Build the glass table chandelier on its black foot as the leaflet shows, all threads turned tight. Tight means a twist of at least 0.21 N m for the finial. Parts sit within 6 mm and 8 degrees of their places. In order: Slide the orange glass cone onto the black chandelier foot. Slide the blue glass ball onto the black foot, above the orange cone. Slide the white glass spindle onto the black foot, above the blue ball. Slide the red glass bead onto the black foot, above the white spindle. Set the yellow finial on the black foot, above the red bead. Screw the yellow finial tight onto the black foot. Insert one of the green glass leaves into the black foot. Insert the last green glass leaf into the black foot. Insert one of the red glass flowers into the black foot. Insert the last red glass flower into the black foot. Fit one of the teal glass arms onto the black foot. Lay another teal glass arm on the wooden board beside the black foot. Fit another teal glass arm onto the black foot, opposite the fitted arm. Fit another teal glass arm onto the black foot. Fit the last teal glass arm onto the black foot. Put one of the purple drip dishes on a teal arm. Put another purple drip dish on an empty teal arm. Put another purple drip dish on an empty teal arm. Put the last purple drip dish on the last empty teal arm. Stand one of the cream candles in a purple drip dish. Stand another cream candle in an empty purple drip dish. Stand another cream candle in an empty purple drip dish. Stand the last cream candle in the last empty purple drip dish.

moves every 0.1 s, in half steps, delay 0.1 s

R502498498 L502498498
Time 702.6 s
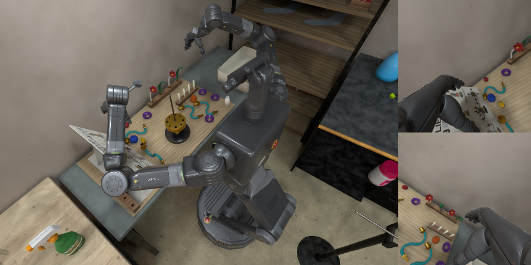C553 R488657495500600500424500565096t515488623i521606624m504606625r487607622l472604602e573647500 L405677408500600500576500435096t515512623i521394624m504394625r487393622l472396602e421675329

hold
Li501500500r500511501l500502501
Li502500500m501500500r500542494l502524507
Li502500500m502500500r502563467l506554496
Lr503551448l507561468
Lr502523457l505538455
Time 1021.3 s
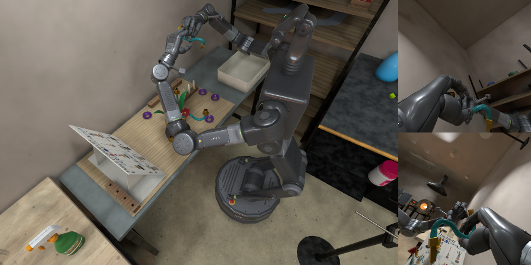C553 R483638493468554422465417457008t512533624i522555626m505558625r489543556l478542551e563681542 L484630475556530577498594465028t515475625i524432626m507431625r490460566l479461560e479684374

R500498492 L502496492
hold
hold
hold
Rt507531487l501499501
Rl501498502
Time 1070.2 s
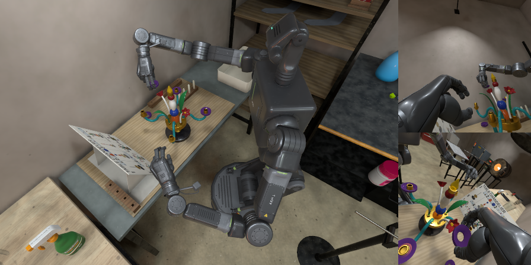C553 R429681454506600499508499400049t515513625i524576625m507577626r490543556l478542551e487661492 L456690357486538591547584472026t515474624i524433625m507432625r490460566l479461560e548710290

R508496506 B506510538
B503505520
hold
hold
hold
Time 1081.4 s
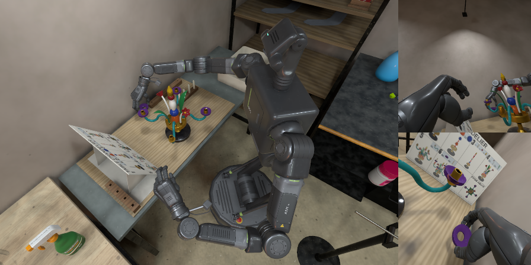C553 R407723469500600500434500425049t515513625i524577626m507578625r490541557l478541552e496681504 L460690344477538590550584477026t515474624i524433625m507432625r490460566l479461560e555710286

R501390480500504498500
R507392474500506498500
R516394467
R526402455500504500500
R535412444500506500500
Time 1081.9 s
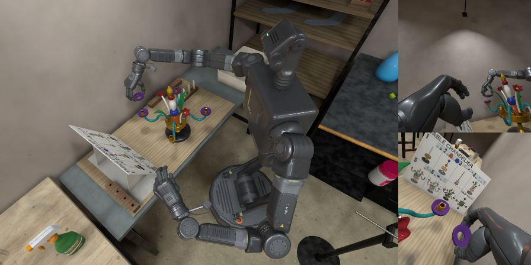C553 R410694460501600501431501428049t515513625i524577626m507578625r490542556l478542551e493672505 L460690344477538590550584477026t515474624i524433625m507432625r490460566l479461560e555710286

R548428432500506498500
R556440423500504498500e496480500
R562458419500504498500
R566470415500504500500
R569482413500504498500
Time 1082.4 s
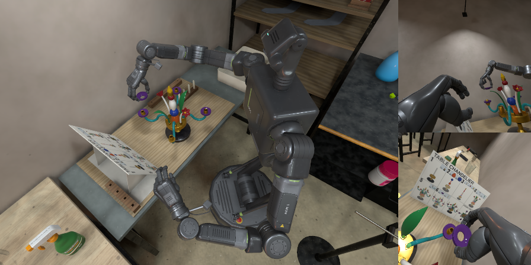C553 R425682440501600501428502431049t515513625i524577626m507578625r490542556l478542551e492668504 L460690343477538590550584477026t515474624i524433625m507432625r490460566l479461560e555710287

R569490413498506498500
R571494413498506498500
R570498415500504498500
R571502413500504498500
R569508413500506500500
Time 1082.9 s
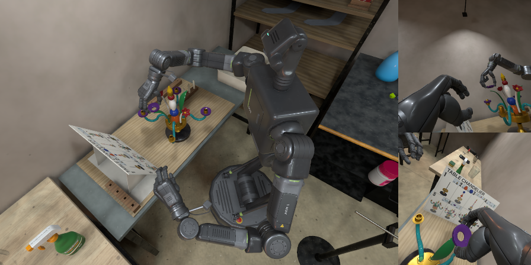C553 R443682417503600501424503435049t515513625i524577626m507578625r490542556l478542551e488669498 L460690343477538590550584477026t515474624i524433625m507432625r490460566l479461560e555710287

R566518415
R562530421500504498500
R552548431e484520459
R539558444
R526556463
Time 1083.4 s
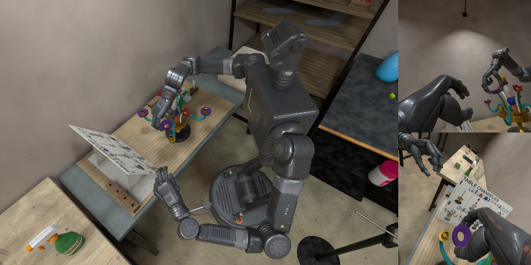C553 R455692400504600501423504437049t515513625i524577626m507578625r490542556l478542551e483674487 L460690343477538590550584477026t515474624i524433625m507432625r490460566l479461560e555710286

R517548481
R508526492
R504508500498502500500
hold
hold
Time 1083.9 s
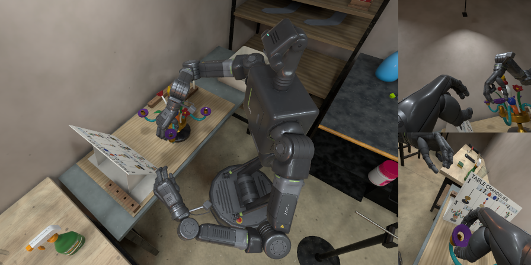C553 R457699397504600500422503437049t515513625i524577626m507578625r490542556l478542551e483678486 L460690343477538590550584477026t515474624i524433625m507432625r490460566l479461560e555710286

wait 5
R502498504
hold
R502498504
hold
hold
